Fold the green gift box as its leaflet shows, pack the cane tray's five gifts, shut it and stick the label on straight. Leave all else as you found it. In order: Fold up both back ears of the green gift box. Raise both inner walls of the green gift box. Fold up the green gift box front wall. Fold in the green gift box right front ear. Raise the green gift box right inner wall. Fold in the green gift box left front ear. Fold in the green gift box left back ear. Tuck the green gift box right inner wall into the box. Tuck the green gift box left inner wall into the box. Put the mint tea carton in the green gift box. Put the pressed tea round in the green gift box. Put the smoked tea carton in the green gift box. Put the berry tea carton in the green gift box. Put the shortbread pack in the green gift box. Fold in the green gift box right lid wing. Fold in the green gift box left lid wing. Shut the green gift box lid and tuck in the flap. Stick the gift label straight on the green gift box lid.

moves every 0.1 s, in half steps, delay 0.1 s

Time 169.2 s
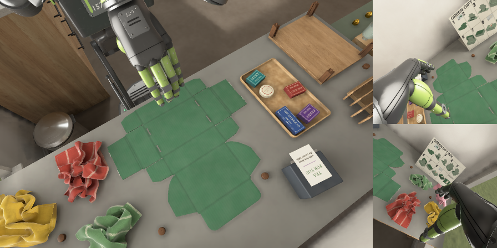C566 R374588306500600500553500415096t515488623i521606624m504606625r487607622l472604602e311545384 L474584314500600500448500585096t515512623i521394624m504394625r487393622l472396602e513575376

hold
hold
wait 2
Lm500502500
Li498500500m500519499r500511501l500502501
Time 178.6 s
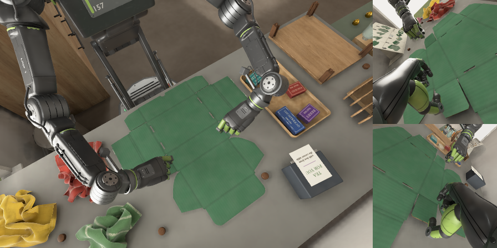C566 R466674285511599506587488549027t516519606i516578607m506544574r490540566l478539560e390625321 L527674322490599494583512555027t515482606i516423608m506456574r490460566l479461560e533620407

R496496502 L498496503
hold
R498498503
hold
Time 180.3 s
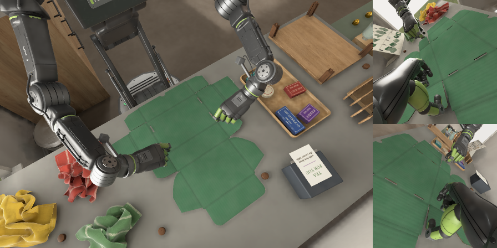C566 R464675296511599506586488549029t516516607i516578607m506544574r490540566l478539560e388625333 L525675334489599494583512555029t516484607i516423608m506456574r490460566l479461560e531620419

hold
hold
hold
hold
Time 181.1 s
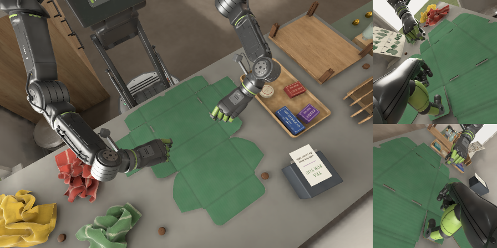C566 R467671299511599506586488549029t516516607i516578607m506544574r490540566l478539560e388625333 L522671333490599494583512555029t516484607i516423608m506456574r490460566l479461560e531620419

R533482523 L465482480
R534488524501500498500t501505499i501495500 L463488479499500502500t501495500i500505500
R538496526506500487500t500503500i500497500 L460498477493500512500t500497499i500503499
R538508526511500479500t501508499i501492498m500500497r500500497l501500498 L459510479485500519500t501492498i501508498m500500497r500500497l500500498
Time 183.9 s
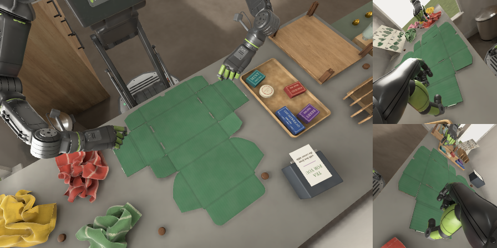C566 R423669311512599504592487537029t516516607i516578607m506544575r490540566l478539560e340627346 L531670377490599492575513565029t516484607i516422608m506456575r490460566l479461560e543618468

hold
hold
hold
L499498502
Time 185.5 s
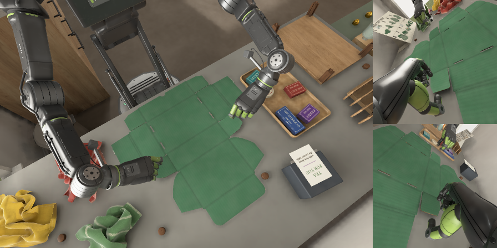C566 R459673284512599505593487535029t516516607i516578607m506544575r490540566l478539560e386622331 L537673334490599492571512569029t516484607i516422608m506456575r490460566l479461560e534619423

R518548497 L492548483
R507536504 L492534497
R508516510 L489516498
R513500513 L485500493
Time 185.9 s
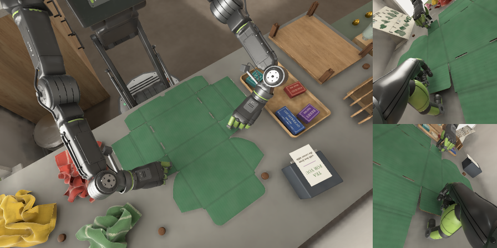C566 R464682283512599505593487534029t516516607i516578607m506544575r490540566l478539560e401617331 L536682329491599492571513569029t516484607i516422608m506456575r490460566l479461560e526619412

R514496516 L481496493
R510492514 L483492494
R507484511500498500500 L486482496
R507476511t500501499 L488476497500502500500
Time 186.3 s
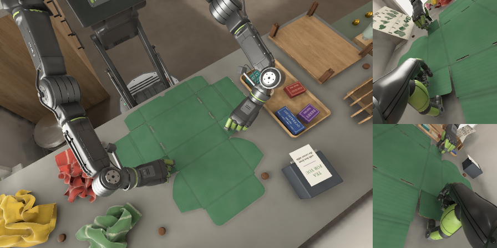C566 R467681285512599504593488534030t516516607i516578607m506544575r490540566l478539560e400619332 L533681328491599492571512569030t515485607i516422608m506456575r490460566l479461560e526620412

R503474507500498500500 L493476500t501499499
R506470509500496500500 L489470498500504500500
R515460517500490500500 L481460493500510500500
R523456524500486500500 L469456485500514500500
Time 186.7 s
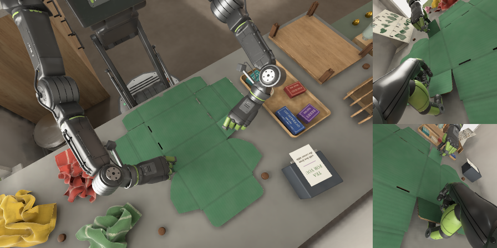C566 R469676286511599505592488537029t516516607i516578607m506544575r490540566l478539560e399619332 L531676327491599492573512567029t516484607i516422608m506456575r490460566l479461560e527619413

R530460528500486500500 L461460483500514500500
R536468530500488500500 L458468481500512500500
R541476533500492500500 L453476477500508500500t500501500
R536486530500496500500 L459488479500504500500
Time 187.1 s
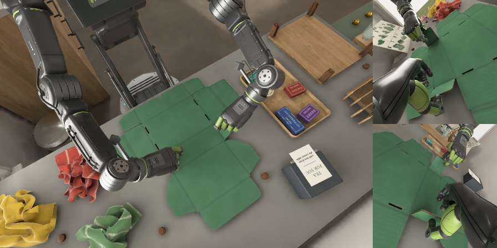C566 R476669292511599506588488546029t516516607i516578607m506544575r490540566l478539560e403617332 L523669322490599493579512560029t516483607i516422608m506456575r490460566l479461560e525616408

R523500519 L472500487
R505508508i501489500 L491508499i501511500
R486510496i501488500 L507512511i501512500
R473508490i500495500 L517510518i501505500
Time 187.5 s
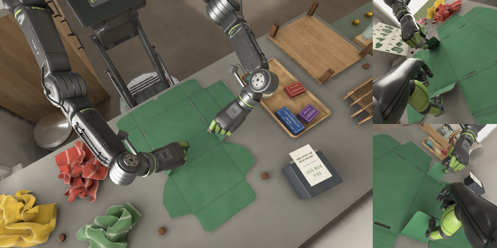C566 R480669295511599506587488547026t516516607i517572608m506544575r490540566l478539560e406617333 L519669320490599493580512559027t516484607i517428608m506456575r490460566l479461560e523616406

R471506489i500495500 L522506518i501505500
R480502494i500495500 L516502515i501505500
R489500498
R496498502i501495500 Li500505500
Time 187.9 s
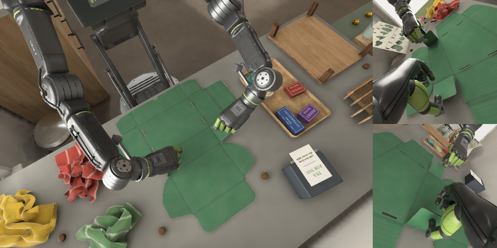C566 R475671292511599506588488547023t516516607i517565608m506543575r490540566l478539560e404617332 L523671323490599493580512559023t516484607i518435608m506456575r490460566l479461560e524616407

Ri501495500 Li500505500
Ri501495500 Li500505500
Ri500495500 Li501505500
Ri500495500 Li501505500
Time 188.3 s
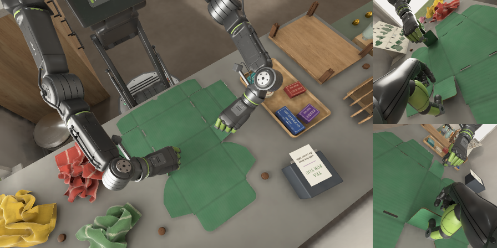C566 R475671292511599506588488547020t516516607i519560608m506543575r490540566l478539560e404617332 L523671323490599493580512559021t516484607i518441608m506456574r490460566l479461560e524616408

Ri500495500 Li501505500
Ri501494499 Li500505500
R500498504i500499499 Lt500498500i500502499
Rt501505499i501496497m500500499r500500499l501500499 Lt500491498i501506496m500500498r500500498l500500499
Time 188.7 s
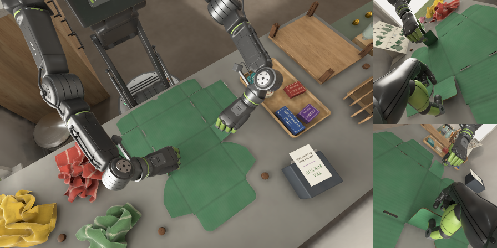C566 R475671292511599506588488547017t516516607i519554608m506543574r490540566l478539560e404617332 L523671323490599493580512559018t516484607i519447608m506456574r490460566l479461560e524616408

Rt501512498i502492494m500500497r500500497l501500497 Lt500495500i500502500m500500499r499500500l501500500
Rt502518495i503486490 Lt501495500m500500501r500500501l501500500
Rt501516495i502488491m500500497r500500497l501500497 Lt501495500m500500501r500500501l500500501
Rt502514495i502487494m500500497r500500497l501500497
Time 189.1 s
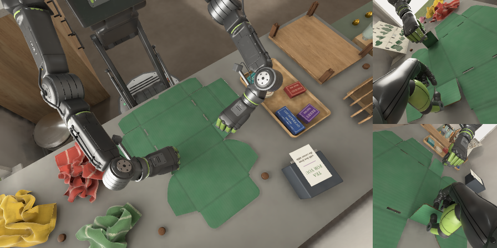C566 R475671292511599506588488547001t517528605i521545601m506544572r490540564l479539557e404617332 L523671323490599493580512559010t517477607i519449608m506457574r490460566l479461559e524616408

Rt502517493i502487494m500500497r500500497 Lt500495500
Rt502517491i503486492m500500497r500500497l500500498 Lt500495500
Ri503486490m500500497r500500497l500500498 Lt500495500
Rm500500497l500500498 Lt500495500
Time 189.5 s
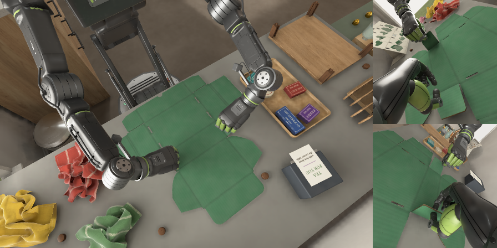C566 R475670292511599506587488547000t517532608i520546605m506544568r490540560l479539554e404617332 L523671323490599493580512559003t517471607i519448608m506457574r490460566l479461560e524616407

L502498504499498502500t501500500i499489500
Rt502515488m500500497r500501498l500501499 L519494515494486506500t499512500i498481499e524510534
L535492527489474510500t497516501i497477500
L544496535487468513500i498483500
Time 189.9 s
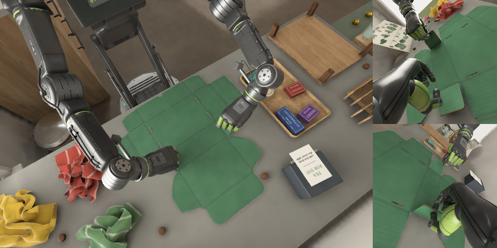C566 R475670292511599506587488547000t517532608i520546605m506544565r490540558l479540552e404617332 L526670324488599490575516564014t517475607i518435608m506457574r490460566l479461560e526617410

Rm500501499r499501499l500501499 L542506531487468513500t499506500i499491500
L528532520488474511500
L510552506489482510500
Rr500502499l500501499 L481540488492492505500t501500500
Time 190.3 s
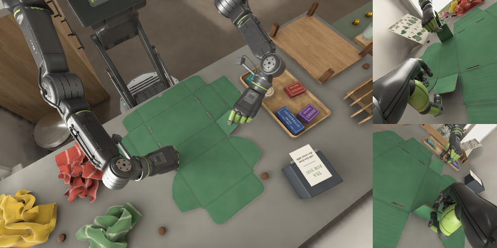C566 R475670292511599506587488547000t517533608i520546605m506545563r490541557l478541551e404617332 L533675329482596478558528576029t515484607i516422608m506457574r490460566l479461560e531625425

L461512475t501497500i501506500
L469492485500504500500t501494499i500502499
L486484503500508500500t501493498i501507498m500500498r500500498l500500498
L496482510501512498500t501487497i502511496m500500497r500500497l501500497
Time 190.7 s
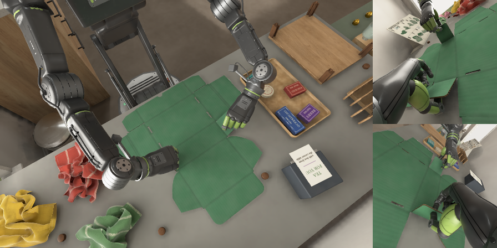C566 R475670292511599506587488547000t517533608i520546605m506545563r490543556l478542551e404617332 L528677326481595476558531576024t516480607i517426607m506457574r490460566l479461560e528628423

L496482507504512498500t502483495i503517494m500500497r500500497
L494486501m500500497r500500497l501499497
Lt502486495i502511496m500500497r500500497
L497498501500502500500t502489496i501508499m500500497r500500497l501500498
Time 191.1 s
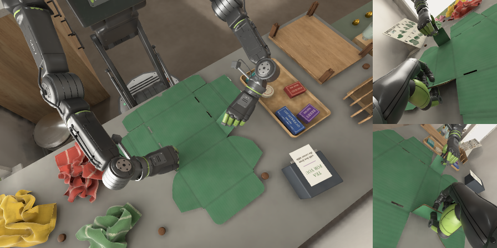C566 R475670292511599506587488547000t517533608i520546605m506545563r490543556l478542551e404617332 L527675327480596478563529572002t518466603i519442601m506456570r490460562l479460556e529626423

Lt501490497i500505501m500500497r500500497l500500498
L497496501t502489496i500503501m500500497l500500498
Lt502488494i501505499m500500497r500499497l500500498
Lt502488493m500500497l500499498
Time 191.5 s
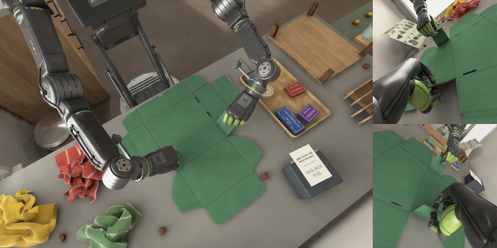C566 R475670292511599506587488547000t517533608i520546605m506545563r490543556l478542551e404617332 L527675327480596479563529572000t517464604i520447602m506454569r490460559l479460554e529626422

L496496500501500498500t503482491i502511496m500500497l500499498
L487490494507510493500i501511495m500500497r500499499
L480482490513522487500t503482490l500499499
L472480485515526484500t503482489i502512493m500501498r499499499
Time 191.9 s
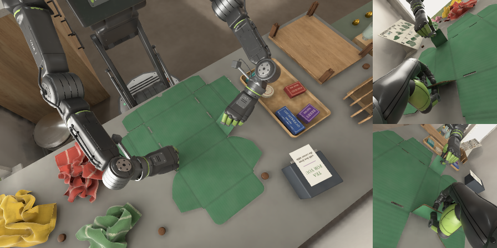C566 R475670292511599506587488547000t517533608i520546605m506545563r490543556l478542551e404617332 L526673327483597483568525569000t517462606i519447605m506453566r490459557l478459552e529625421

L468482482515522484500i503513491r499499499
L479488489511512490500m500501499
hold
Li503513490m500501499r500499499
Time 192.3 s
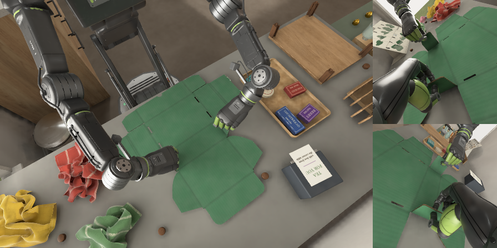C566 R475670292511599506587488547000t517533608i520546605m506545563r490543556l478542551e404617332 L522671324490599493578512561000t517461606i519447606m506454564r490458556l478458551e526619411

L499496502500500500500
hold
R495504504 L496498502
R490504515500502500500e475516498 L493498512500502500500
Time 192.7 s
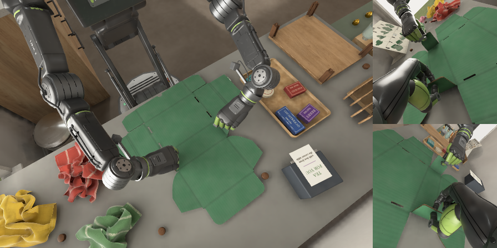C566 R475670292511599506587488547000t517533608i520546605m506545563r490543556l478542551e404617332 L522671324490599493578512561000t517461605i519447606m506454563r490457556l478458551e526618411

R487504528 L491498522t502484490i503514489
R483506534500502500500 L490496527500502500500e516506527
R482504536500504500500 L487496528500502500500
R482504536 L488498526500504500500
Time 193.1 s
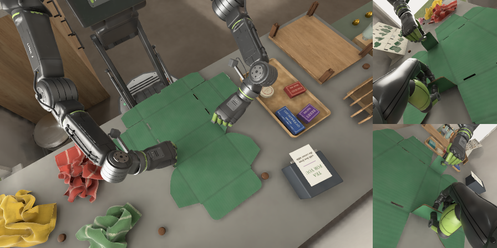C566 R473670298511599505588488545000t517533608i520546605m506545563r490543556l478542551e394624333 L520671329490599493579512560000t517461606i520447606m506454563r490457556l478458551e529620417

R484506533502504501500 L489498524
R490506520t501515488i504484487 L493496515
L497498508
R497506505
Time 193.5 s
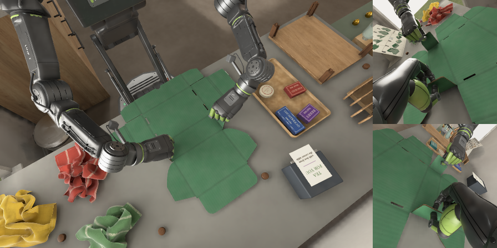C566 R471670302511599505589488544000t517533608i520546605m506545563r490543556l478542551e389627334 L518671332490599493580512559000t517461606i520447606m506454563r490457556l478458551e531622420

hold
Lt502485491i503514488
R497504505t501512493i503488491 L496496500t502489493i502511491
R502500508501496498500t500504497i501495497 L484492492499500502500t501496498i501504497
R510496514503494495500t500499500i500501500 L470488481497500505500t500501500i500499500
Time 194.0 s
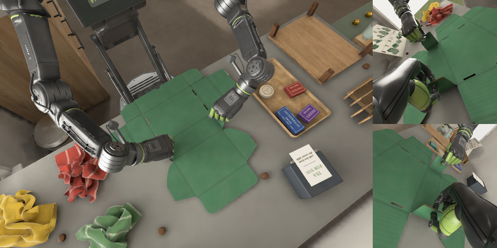C566 R471670302511599505589488544000t517533608i520547605m506545563r490543556l478542551e389627334 L518671332490599493580512559000t517461606i520447606m506454563r490457556l478458551e531622420

R526494523507492488500t500496500i500502501 L457488475491504511500t500503500i500497500
R537498528510492480500t500499500i500499500 L455494474487506518500t500501500i500499500
R538514529513496475500t500498499i500500499 L459514479484504521500t500501500i500498500
R532530525513498475500t500494499i499508499m500500502r500499501l500499501 L466532483483502523500t500504500i499495499m500500501r500500501l500500501
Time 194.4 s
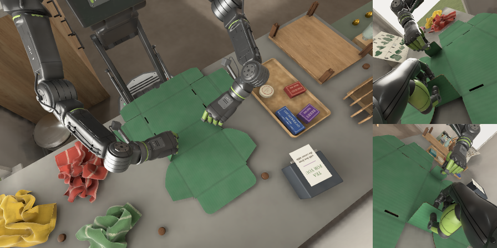C566 R477670306518598510585479548003t516529609i520550608m506545563r490543556l478542551e393628335 L510669327482598488580522556001t517465606i520443607m506454563r490457556l478458551e527624417

R525538520512500477500t500490499i498514496m500499505r500499502 L470540488484502521500t501508501i499494497m500501505r500501504l500501504
R518534516511500479500t502491500i499513494m500500506r500498506l501498505 L478538491488500519500t501509503i499495496m500502507l500501503
R503524507t501495499i499507500m500500506r500499504l501499504 L491526499494500510500t501508503i499496499m500502508r500502506l501502505
R501508503502500497500t501498498m500500506r500497504l501499506 L496514502i499500498m500500506r500500504l500500503
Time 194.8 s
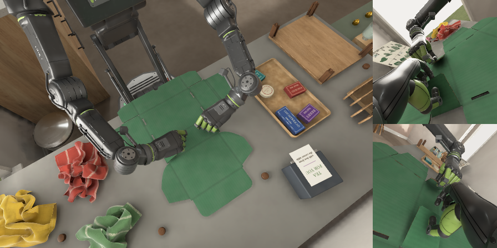C566 R483677310535592520579460546020t517520607i518567606m506544568r490541560l478540554e398632340 L504677323466592478576540552010t517469604i518432608m506456569r490458560l478459554e520629414

Rt500500499i500498502r500498503 Lt501500501i500503499m500500504r500501505l501501505
R499498502t500501499r500499503l500499504 Lt500493498i501508498m500500499r500500501l501500501
Rt501502499i500499500m500500501l500500502 Lt500496499i501505499l501500499
Rt501502499m500500501r500501502 Lr500500498
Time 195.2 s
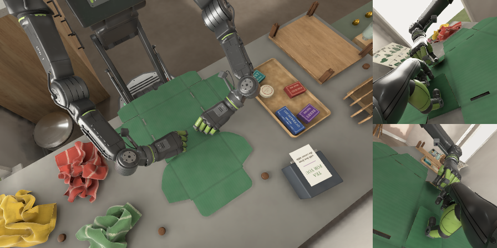C566 R483678310535591520579459545020t517520606i517566608m506544573r490539563l479539558e399632340 L503678323466591478576541551012t518471605i517432607m506457573r490459564l479461558e520629414

Rt501502500
R500498500t500502500 Lt500500501
Rr500500501 Li500503499m500500499
Rt499501501 Lt500500501
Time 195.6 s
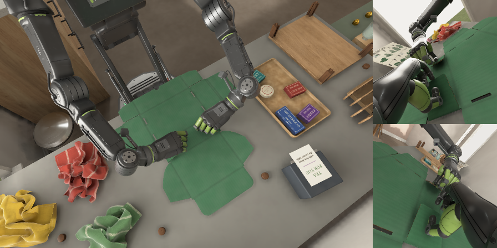C566 R483678310535591520579460545017t518523605i517566608m506544574r490540565l478539560e399631340 L504678323466591478576541551008t517468604i518434607m506457571r490459562l479460556e520629414

Lt500499501i500504499
Rt499500502 Lr500500499
Rt499500501 Lm500500499l500500499
Li501505498m500500498r500499498
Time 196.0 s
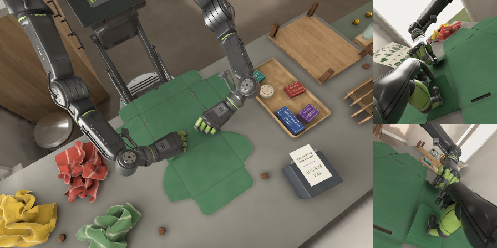C566 R483678310535591520579459545016t517524606i517566608m506544574r490540566l478539560e399631340 L504678323466591478576541551007t517468605i517434608m506457570r490459562l479460556e520629414

Lt501499500l500500498
R496488500499500502500t497492502i499507500 L504490505501498498500m500500498
R490450494495500508500t496490502 L512452507505500492500t500502501i500502499m500500501r500500501l501500500
R479416489490500515500t497487503i499508500 L522416514510500485500t499507502i499496500m500500504r500501503l500500502e545464519
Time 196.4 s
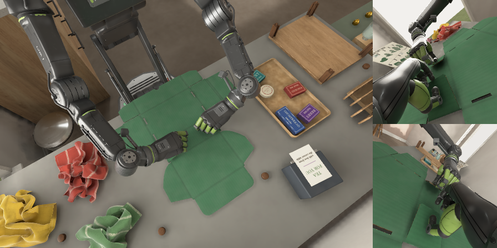C566 R482676309534592520580461546021t515520608i517569608m506544574r490540566l478539560e397631339 L505676324467592479576539552005t518467605i518437607m506457568r490459560l479460555e522628415

R457408489489500517500t499491506i499507500 L528404534510500485500t497516502i498486501m500500506r500502504
R433422493493500515500t501496505 L532420558509500486500i498487500
R414452498495500511500t502502499e424490482 L539452577507500488500t499510500i499491500r500500502l500500502
R400478498494500510500t502507494 L544478587508500491500r500500502
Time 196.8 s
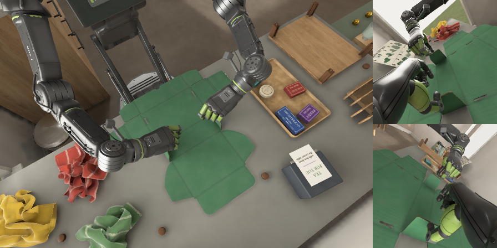C566 R474660307524596513583472548036t514509613i516577608m506544574r490540566l478539560e388628335 L511660331477596484579528554024t515480607i516425608m506457573r490460564l478460557e531623423

R395494498496498510500 L546494593507500493500
R395500498496500510500 L545500597507500493500r500500501l500500501
R396512503497504508500 L542510598507496493500
R398524509497508508500 L537522595506492494500e521490591
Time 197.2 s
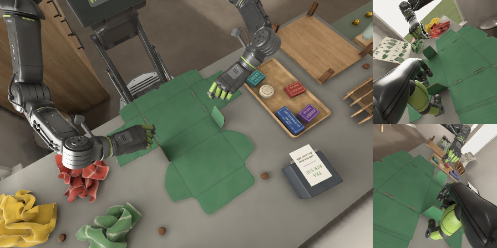C566 R452658306517598509585481548030t516516607i516578608m506544574r490540566l478539560e369628335 L521658350484598489581519556029t516484607i516422607m506457574r490460566l478460558e539621440

R401536511497512508500 L531536593503488495500e514490594
R407542512497514505500 L526544590505486496500l501501501e506490591
R418542514498512503500 L521540579505488496500
R433534512500510504500 L516532565502490497500
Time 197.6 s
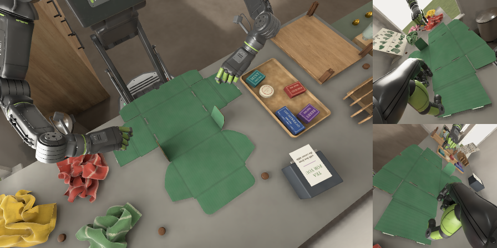C566 R430666308513599505590486541029t515516607i516578608m506544574r490540566l478539560e349629342 L529666370489599491576514563029t516484607i516422607m506457574r490460566l478460559e543619461

R464518505 L510518537
R489504502499502502500
R500500500
R500500500500500500500
